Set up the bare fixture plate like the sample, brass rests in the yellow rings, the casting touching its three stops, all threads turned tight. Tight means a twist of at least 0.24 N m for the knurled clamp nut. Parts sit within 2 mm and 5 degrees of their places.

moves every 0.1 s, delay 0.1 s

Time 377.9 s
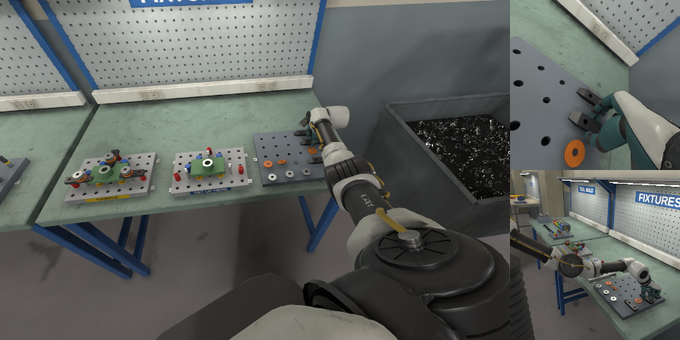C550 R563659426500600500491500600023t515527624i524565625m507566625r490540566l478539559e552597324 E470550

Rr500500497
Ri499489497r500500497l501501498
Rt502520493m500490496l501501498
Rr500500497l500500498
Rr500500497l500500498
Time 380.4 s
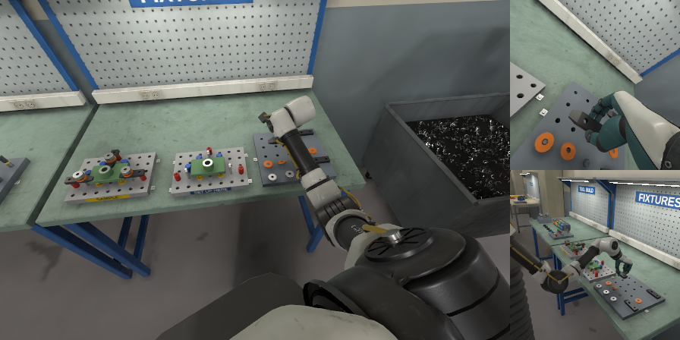C550 R523639405500600501490499599021t516529624i524565625m507565625r490543556l478541551e548615308 E470550

R449497472499499500500
R449498472
R448497472500499500500
R451498473
R455498475500499500500
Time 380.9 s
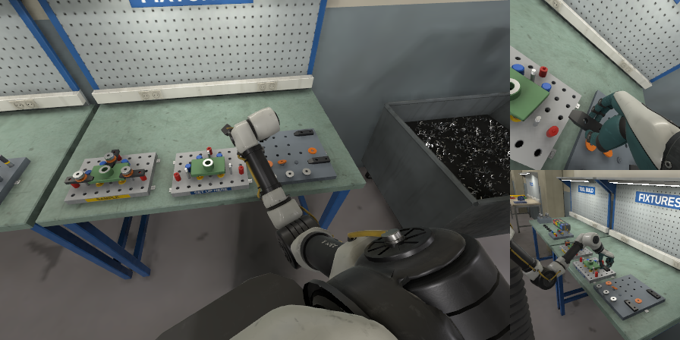C550 R497639391500600500489500599021t516529624i524565625m507565625r490543556l478541551e526622299 E470550

R462499478
R470499483
R481502489
R490504494
R496507497t501520493
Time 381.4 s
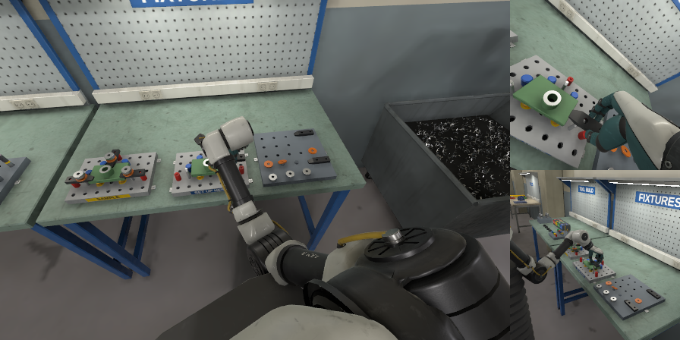C550 R482640384501600500488500599021t516529624i524565625m507565625r490543556l478541551e509622291 E470550

R499506498
R500504498
hold
hold
hold
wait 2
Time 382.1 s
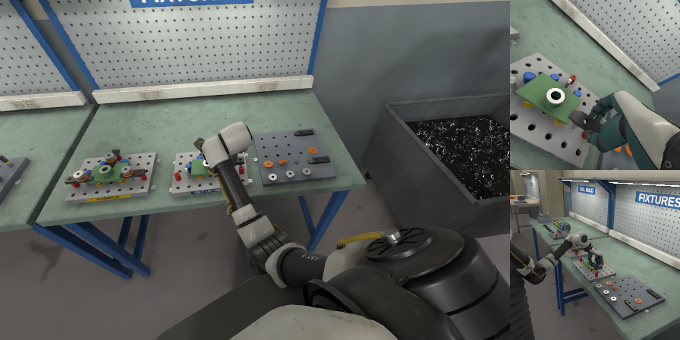C550 R481643383500600500488500599021t516529624i524565625m507565625r490543556l478541551e509623289 E470550

R500498500
hold
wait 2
R499502498
R499505498t501520494m499489495
R500508497
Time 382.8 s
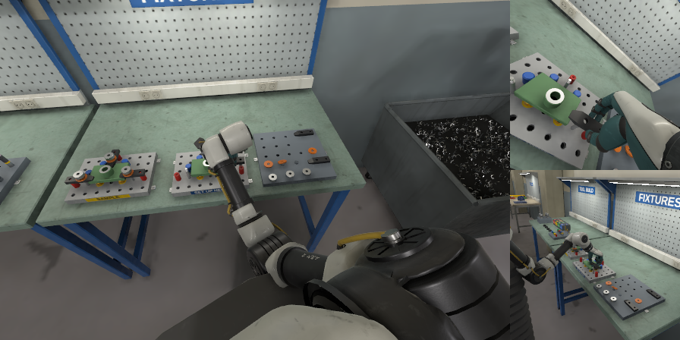C550 R481643383500600500488500599021t516529624i524565625m507565625r490543556l478541551e509623289 E470550

R500508498
R500509498
R500509499
R500509499
R499507498
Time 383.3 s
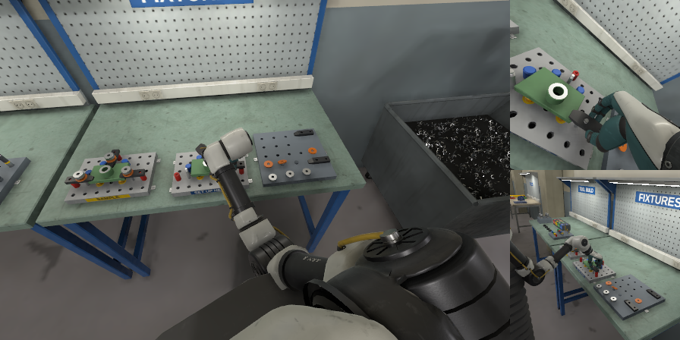C550 R481648383500600500488500599021t515529624i523565625m506564624r490543556l478541551e510624288 E470550

R499503498
hold
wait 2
Rt501515496i499493498m500493497
Rt500504499i500498499m500498499
R500499498t500499500i500501500m500501500
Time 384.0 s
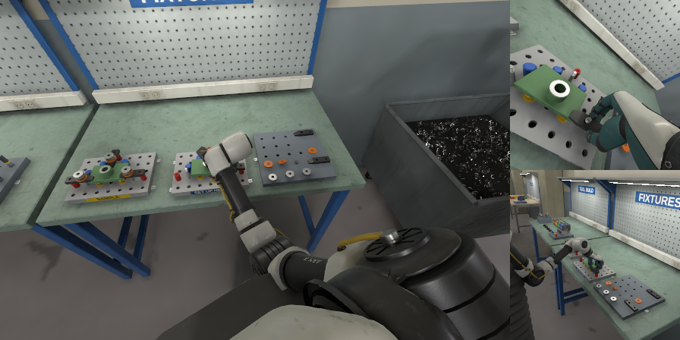C550 R481651383500600500488500599021t515529624i523565625m506565624r490543556l478541551e510624287 E470550

Rt500497500i500503500m500503500
Rt500494500i500505500m500505500
Rt500493500i500506500m500507500r500498503l500499504
Rt500496500i500504500m500504501r500498507l500499503
Rr500498506l501498506
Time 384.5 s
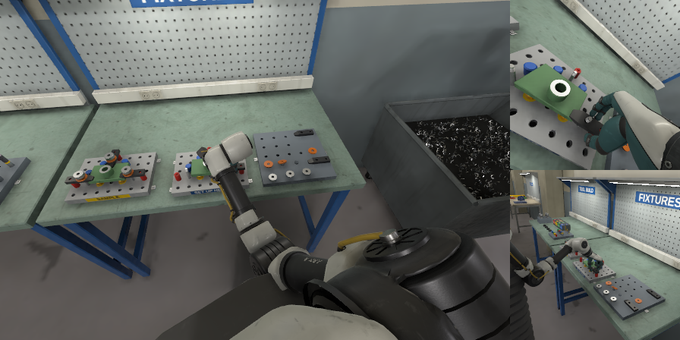C550 R481651383500600500488500599035t515522624i524571625m506572625r490541558l478541553e511624287 E470550

R500496499r500500502
R500489499r500500502l501499504
R504481500r500500502l500500502
R518477503r500499503
R535478506r500500502l500500501
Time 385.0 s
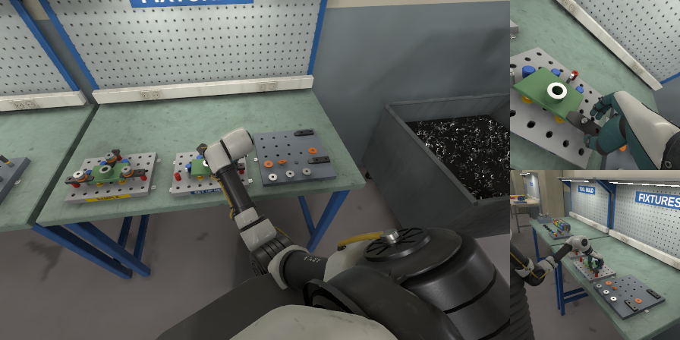C550 R483646383500600500488500599036t515521624i524572625m506572625r490540564l479539559e511624288 E470550

R548484508r500500502
R555490509
R557495510
R557497510
R556498509
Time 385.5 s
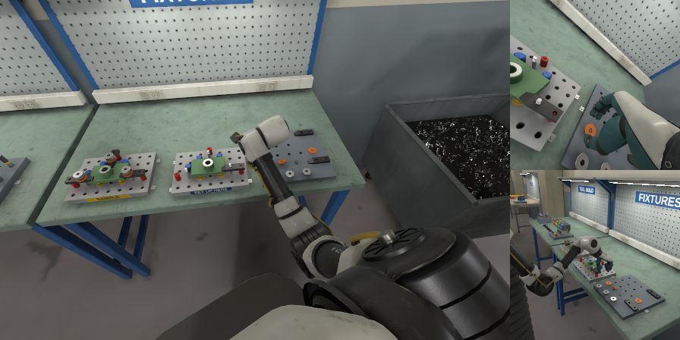C550 R508641388500600500488500599036t515521624i524572625m506572625r490540566l479539560e533625295 E470550

R557498509
R555498509
R556498510
R556498510
R556499510
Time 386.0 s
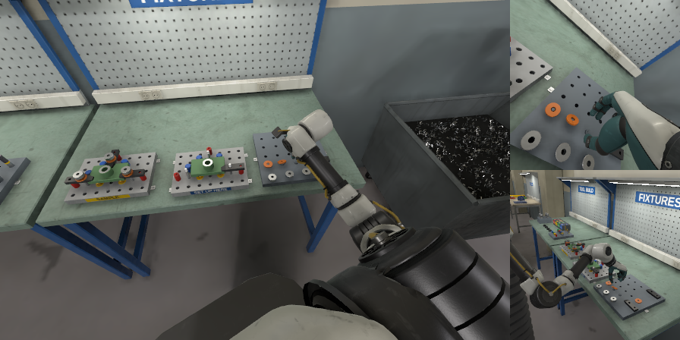C550 R537641393500600500488500599036t515521624i524572625m506572625r490540566l479539560e568616297 E470550

R554500510
R551502509
R542505507
R532509505
R519511503
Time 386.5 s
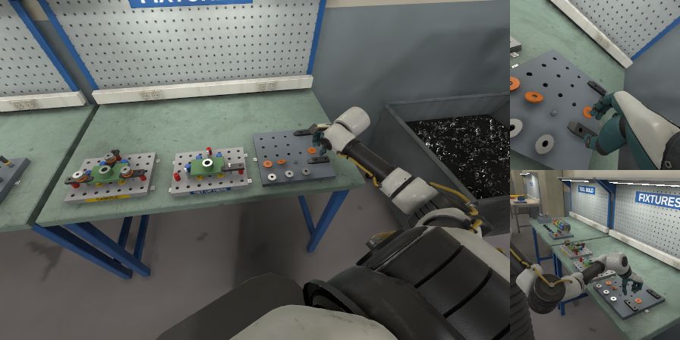C550 R562643398500600500488500599036t515521624i524572625m506572625r490540566l479539560e591596297 E470550

R508511501
R501510500
R499508500
R498504499
hold
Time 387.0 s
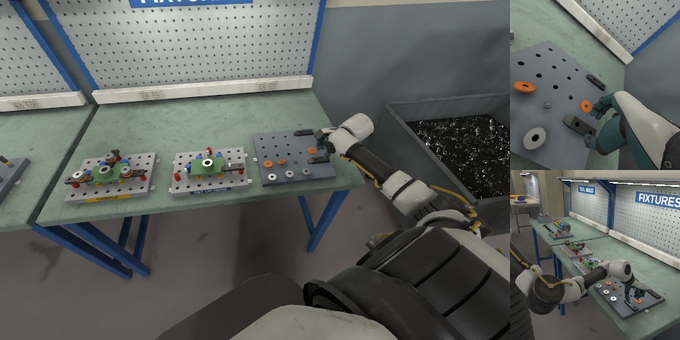C550 R566649399500600500488500599036t515521624i524572625m506572625r490540566l479539560e591597296 E470550

hold
R499500499
R499505499
R499511500
R499517500
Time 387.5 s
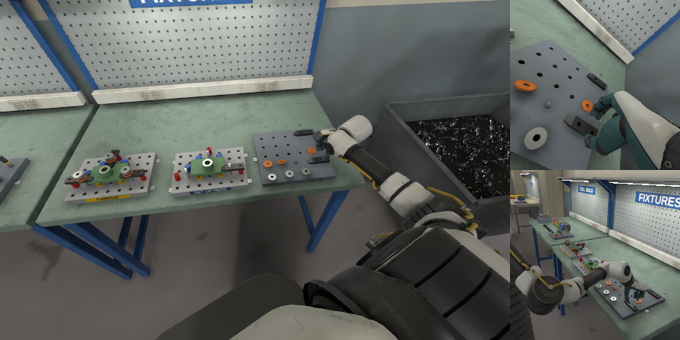C550 R566651399500600500488500599036t515521624i524572625m506572625r490540566l479539560e590598296 E470550

R499519499t500505500i500496500m500495500
R499515499
R499510499i500496500
Rt500504499m500498499r500500499
Rt501510498i500496499m500495498r500500497l500500498
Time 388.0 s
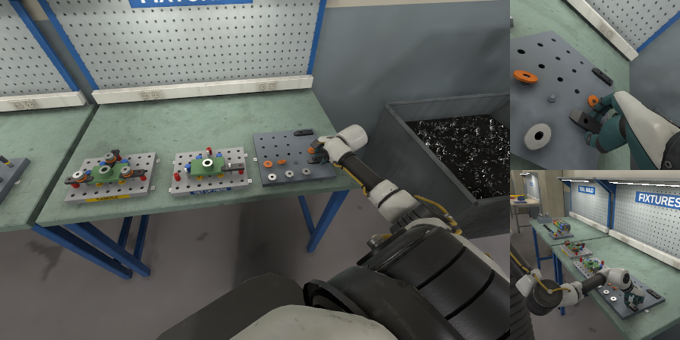C550 R566659399500600500488500599027t515526624i524568625m506568626r490540566l479539560e585604295 E470550

R500498499t501514497i499494499m500493498l501500497
Rt501513497m500493498r500500497
Rt501517495i499492498m499491497r500500497l501501497
Rt501517494r500500497
Rt501519494i499489497m499489496r500500497l500500498
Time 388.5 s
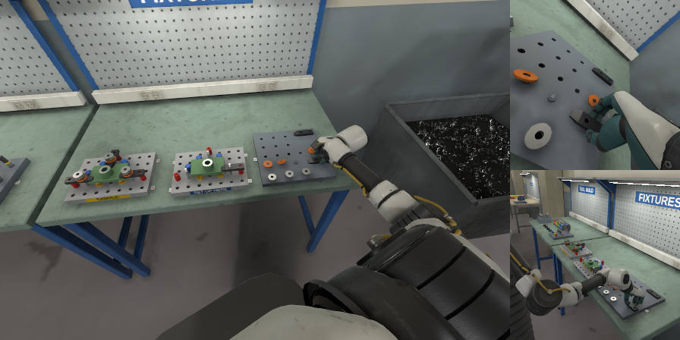C550 R566659399500600500488500599021t515530624i523566625m506566625r490540562l479540556e585604295 E470550

Rm500489496r500500497l500500498
Rl500500498
hold
R499497499r499501498l500501498
R499491499
R499482500
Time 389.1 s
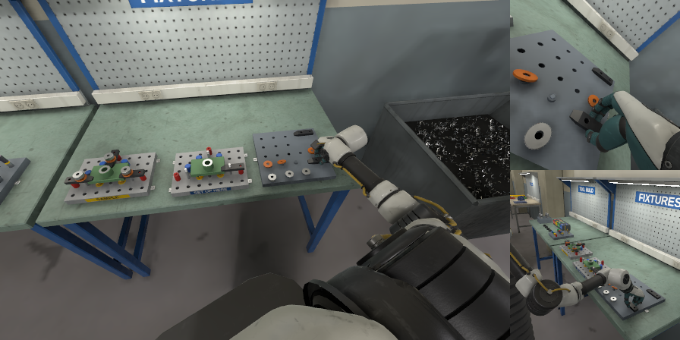C550 R566659399500600500488500599021t515530624i523566625m506566625r490540558l479540553e585604295 E470550

R499468500i499491498r500502499l500501499
R499459499
R499457499
R499463498
R499471499
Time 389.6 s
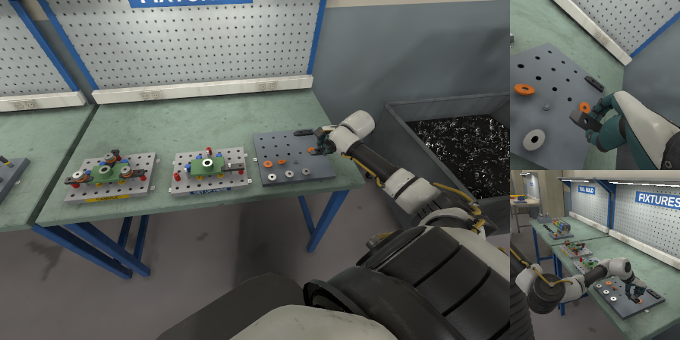C550 R566645399501600500488500599021t515530624i524566625m506566625r490542556l478542551e593594297 E470550

R499480499
R499489500
R499495499
hold
hold
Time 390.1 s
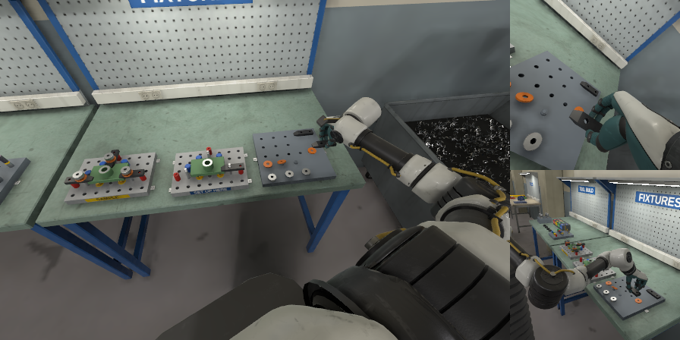C550 R566636399500600500488500599021t515530624i524566625m506566625r490542556l478542551e597586298 E470550

hold
B500499502
B500499509
B501498519
B502498530
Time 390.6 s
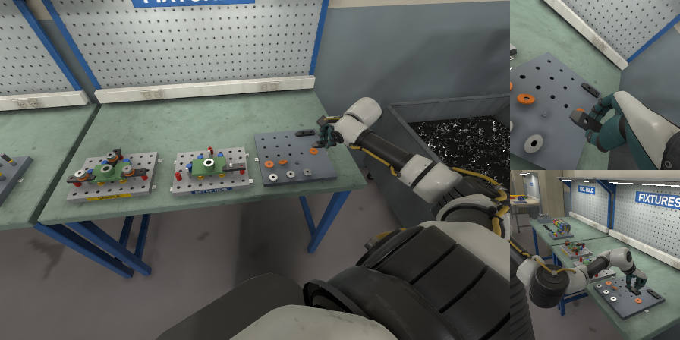C550 R566636399500600500488500599021t515530624i524566625m506566625r490542556l478542551e598586298 E470550

B503497540
B504496549
B505495558
B505495564
B505494570
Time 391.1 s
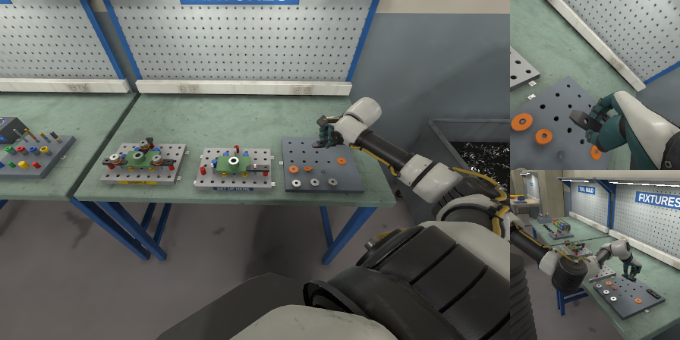C550 R566636399500600500488500599021t515530624i524566625m506566625r490542556l478542551e599586296 E470550

B506494576
B506494578
B506494582
B507493584
B507493584
